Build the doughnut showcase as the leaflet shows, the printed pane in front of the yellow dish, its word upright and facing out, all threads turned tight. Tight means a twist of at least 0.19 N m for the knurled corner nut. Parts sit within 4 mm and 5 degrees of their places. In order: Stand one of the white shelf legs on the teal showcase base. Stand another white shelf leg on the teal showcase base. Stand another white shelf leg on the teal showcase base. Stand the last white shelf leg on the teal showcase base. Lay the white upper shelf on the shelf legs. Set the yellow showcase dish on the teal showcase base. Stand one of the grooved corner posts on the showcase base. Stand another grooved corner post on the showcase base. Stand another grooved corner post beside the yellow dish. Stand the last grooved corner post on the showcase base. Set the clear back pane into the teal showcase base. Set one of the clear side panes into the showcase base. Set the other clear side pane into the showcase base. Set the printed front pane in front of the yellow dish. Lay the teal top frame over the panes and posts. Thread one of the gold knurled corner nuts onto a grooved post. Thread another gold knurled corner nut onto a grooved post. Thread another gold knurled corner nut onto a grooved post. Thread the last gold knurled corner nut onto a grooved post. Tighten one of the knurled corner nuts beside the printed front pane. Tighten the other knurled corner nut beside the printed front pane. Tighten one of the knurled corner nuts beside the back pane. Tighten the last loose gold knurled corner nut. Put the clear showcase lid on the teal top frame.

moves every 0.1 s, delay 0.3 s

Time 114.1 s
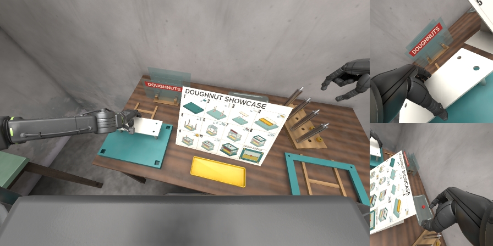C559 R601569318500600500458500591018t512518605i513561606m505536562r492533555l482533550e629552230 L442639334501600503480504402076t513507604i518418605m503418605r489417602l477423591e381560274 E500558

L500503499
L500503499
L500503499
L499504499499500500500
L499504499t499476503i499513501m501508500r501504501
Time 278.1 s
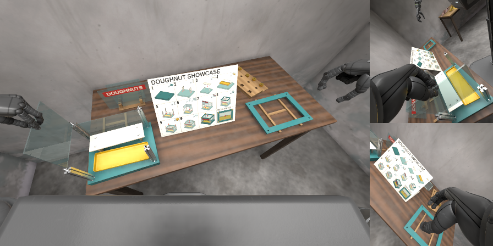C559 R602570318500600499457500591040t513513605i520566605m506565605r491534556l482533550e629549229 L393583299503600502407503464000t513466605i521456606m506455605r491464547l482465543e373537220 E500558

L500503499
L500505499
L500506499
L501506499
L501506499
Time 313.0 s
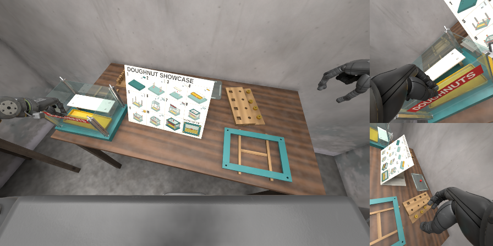C559 R602570318500600499458500591040t513513605i520566605m506565605r491534556l482533550e629549229 L368621336496600503495503400000t512466605i520457606m504454605r491464547l482465543e371550243 E500558

R512545497500485500500t500494500 Lt500501500m500499500
R514554496500482500500i500503500 L500497499t500501500i500498501m500498500
R516560495501480500500 L500490499t501501500i500497501m500497500
R516562495501479500500 L500481499500501500500t501501499i500496501m500497500
R516563494501479500500 L504470498500504500500t501507499i500488500m500492500r500501503l500500501
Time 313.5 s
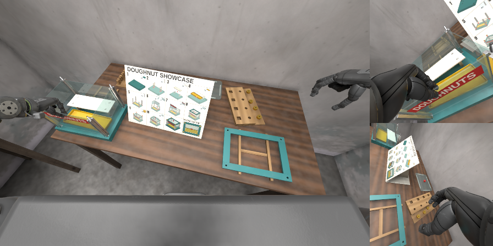C559 R605579318500600499448501585051t513507605i520571605m505571605r491534556l482533550e629549228 L368621336496600503495503400001t512469606i520457606m504454605r491464547l482465543e371550243 E500558

R516563495500479500500 L510463497500508500500t500511499i500485500m500487500l501502504
R516564495500479499500 L528470494500512500500t500515499i500482498m500483500r500502506l500501503
R516564495501479499500 L546481490500514499500t500517500i500482499m501482500r500500504l501502503
R516564494501479499500 L561493488500516499500t500514500i500486499m501486500r500500502l501501503
R516563495501479500500 L566500486500517499500m501493500r500500502
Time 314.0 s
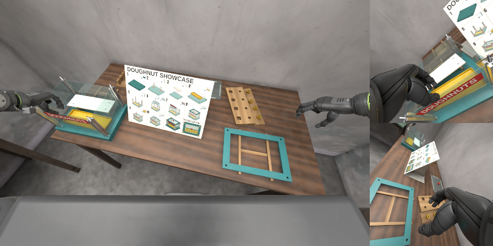C559 R611605316499600499425500566053t513507605i520572605m505572605r491534556l482533550e629549230 L369611336496600503490503401021t513477605i520445606m504443605r491465549l482466545e370548241 E500558

R516563495501479499500 L568505486499517499500m500499500
R515563495501479499500 L569507486499517499500t500502500r500500502l500500501
R514562496501479499500 L569508486499517499500l500500501
R512559496501480499500 L569509486499518499500r500500501
R508550497501486499500 L568509486499518499500
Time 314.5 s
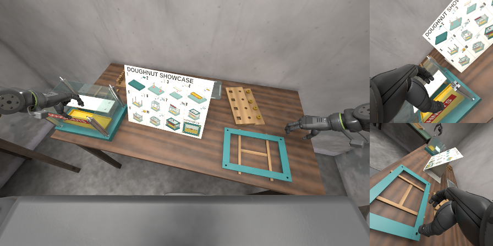C559 R617631315499600500409499541053t513507605i520572605m505572605r491534556l482533550e629552243 L393609331496600504468502405052t513493605i520428605m505427605r491466554l482468549e370546238 E500558

R504538498501491499500 L568510486499518499500
R501523498 L567510485500517499500r500500501
L567511485500517499500
L567511486500517499500e507523533
L567511486499517499500
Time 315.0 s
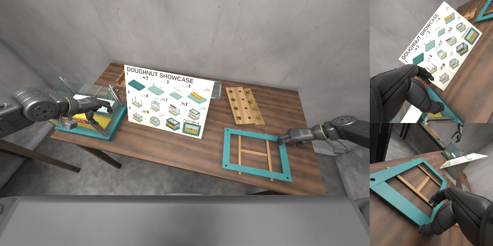C559 R621652314499600500402499521053t513507605i520572605m505572605r491534556l482533550e625560259 L418612327497600503448501415053t512494605i520428605m505428605r491466555l482468550e370550243 E500558

L567511487499517499500
L566512486499517499500
L566512486500517499500
L566512486500517499500
L566512486500517499500
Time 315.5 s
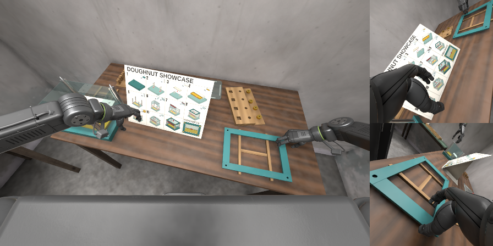C559 R621654313500600500402500520053t513507605i520572605m505572605r491534556l482533550e624562260 L449618321499600503427501431053t512494605i520428605m505428605r491466556l482468550e374560257 E500558

L566513486499517500500
L566513486499517500500
L566513486500517500500
L566514486500517499500e549525539
L565514486500517499500
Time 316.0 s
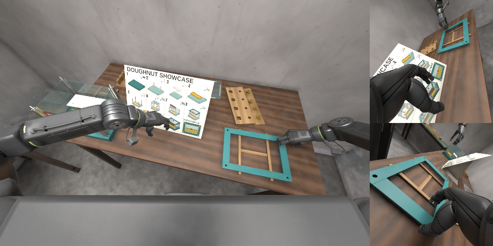C559 R621654313500600500402500520053t513507605i520572605m505572605r491534556l482533550e624562260 L476623316499600502413500451053t512494605i520428605m505428605r491466556l482468550e385573274 E500558

L565515486500517499500
L565515486500517500500
L565515487500517500500
L565516487500517500500
L564517487500517499500
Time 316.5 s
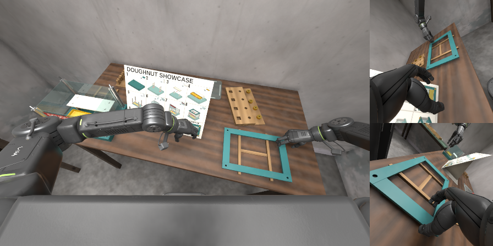C559 R621655313500600500402500520053t513507605i520572605m505572605r491534556l482533550e624562260 L503629311500600501404500473053t512494605i520428605m505428605r491466556l482468550e405584290 E500558

L564518487500517499500
L563520487500517499500
L561522487500517499500
L553530489500516499500
L542536491500515499500
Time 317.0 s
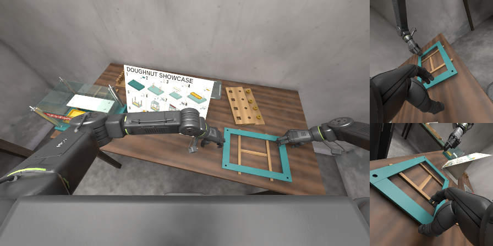C559 R621655313500600500402500520053t513507605i520572605m505572605r491534556l482533550e624562260 L527636306499600500400499495053t512494605i520428605m505428605r491466556l482468550e430591299 E500558

L525538495501511499500
L511534497501507499500
L502523500
hold
L498504500500500500500
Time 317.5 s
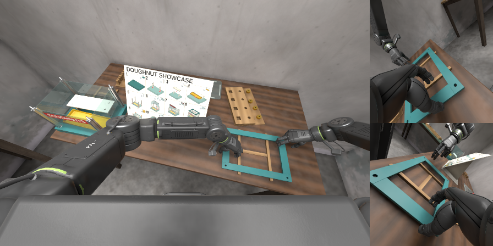C559 R620655313500600500402500520053t513507605i520572605m505572605r491534556l482533550e624562260 L548650302500600500402500519053t512494605i520428605m505428605r491466556l482468550e452594298 E500558

hold
hold
hold
hold
hold
R497498499 L498499500
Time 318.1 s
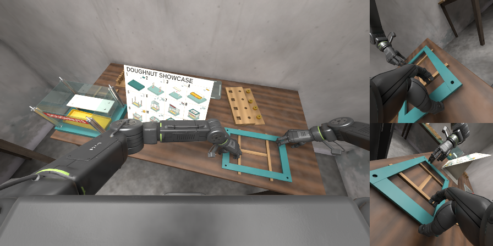C559 R620655313500600500402500520053t513507605i520572605m505572605r491534556l482533550e624562260 L549654302500600500402500520053t512494605i520428605m505428605r491466556l482468550e455596297 E500558

hold
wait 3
R499506499 L499507500
R500513499e495513506 L499514500e505502497
R500518499e494518507 L499519500
R499517498 L499517499
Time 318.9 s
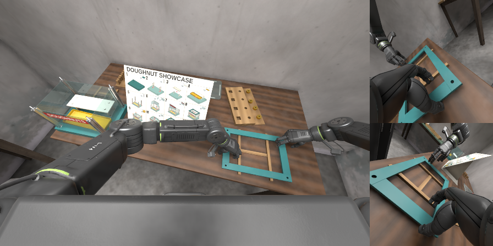C559 R620654313500600500402500520053t513507605i520572605m505572605r491534556l482533550e624561260 L548654302500600500402500520053t512494605i520428605m505428605r491466556l482468550e454596297 E500558

R499512498 L499512499
hold
R499501499
hold
hold
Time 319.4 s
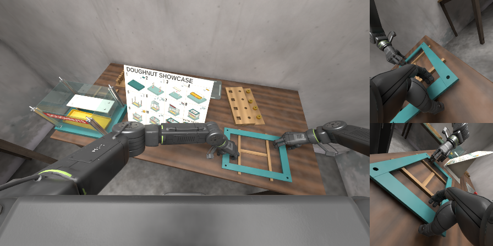C559 R620661313499600500402499520053t513507605i520572605m505572605r491534556l482533550e622566262 L548661302500600500402500520053t512494605i520428605m505428605r491466556l482468550e456598295 E500558

Rt500504500i500495500m500495500 Lt500495500i500505500m500505500
hold
Rt500504500m500495500 Li500505500m500505500
Rt500504500i500495500m500495500 Lt500496500i500505500m500505500
Rt500504500i500495500m500495500 Lt500496500i500505500m500505500
Rt500504500i500495500m500495500 Lt500496500i500505500m500505500
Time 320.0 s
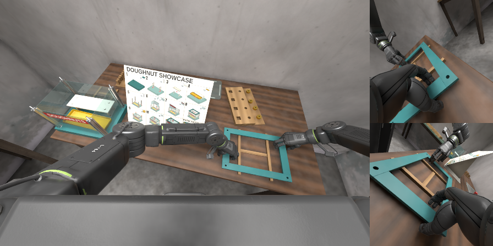C559 R620661313500600500402500520046t513510605i520568605m505568605r491534556l482533550e622567262 L548661302500600500402500520045t513490605i520432605m505432605r491466556l482468550e456598295 E500558

Rt500504500i500495500m500495500 Lt500496500i500505500m500505500
Rt500504500i500494500m500495500 Lt500496500i500505500m500505500
Rt500505500i500494500m500495500 Lt500496500i500505500m500505500
Rt500505500i500499500m501500500 Lt500495500i500499500m500500499
Rt499505500 Lt500495500i500499500
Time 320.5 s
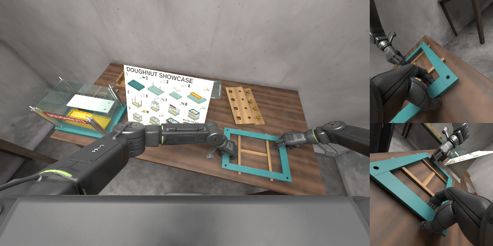C559 R620661313500600500402500520033t513515605i520561606m505561606r491534556l482533550e622567262 L548661302500600500402500520033t513485605i520439605m505439606r491466556l482468550e456598295 E500558

Rt500504499i499496499m500496499 Lt500497499i500503499m500503499
Rt500508498i499492498m499493498r500500498l501500498 Lt500493499i500507499m500507499r500500498l500499499
Rt501510497i499491498m499492497 Lt501491498i499508499m500508499l501500498
R499493499m500493498r500500497 L499494499m500507498r500500497
R499483499l500500498 L498484498t501490498l501500498
R499467500r500500498 L498468498r500500498l501500498
R498451501500499500500r500500498l500500498 L498452497500499500500r500500498l500500498
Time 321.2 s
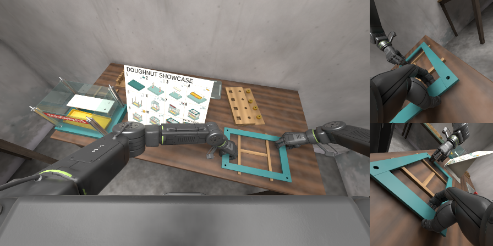C559 R620661313500600500402500520028t513518604i520559605m505559605r491534554l482533548e622567262 L549661302500600500402500520028t513481605i520441605m505441606r491466554l482467549e456598295 E500558

R498438502500498500500 L498440496500498500500r500500498l500500498
R499431502r500500498l501501498 L499433496
R499428502500498500500 L499430495500498500500r500500498l500499498e497470519
R499428502500497501500r500500498l500501498 L499429496500498500500
R493431504 L493432498500497500500
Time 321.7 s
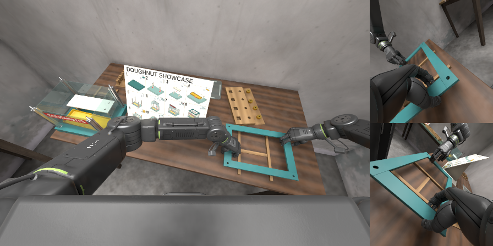C559 R620648314500600500402500519028t513518604i520559605m506559606r492533551l482533546e625559256 L548648302500600500402500519028t513481605i519441606m505441605r492466551l482467546e453593299 E500558

R482438509499497500500 L483439503r500499498l500499499
R467447515r500501499l500501499 L468449509500497501500
R453458521499497500500 L454460514
R443467523 L444469517499498500500
R438473524500497500500 L439474518499498500500
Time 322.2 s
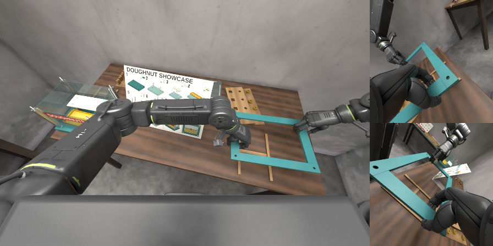C559 R618621316499600501401499516028t513518604i520559605m506559606r492533549l482534544e628552247 L547620301500600501401500516028t513481605i519441606m505441605r492466549l482466544e450582306 E500558

R436476522r500501499 L437477516499498500500
R435477521501498501500 L436478514500498501500
R434478518500498501500 L435479512500498501500
R433478516500497501500e491496535 L434480510500498501500
R432479514e488494536 L434481508500497501500e443484477
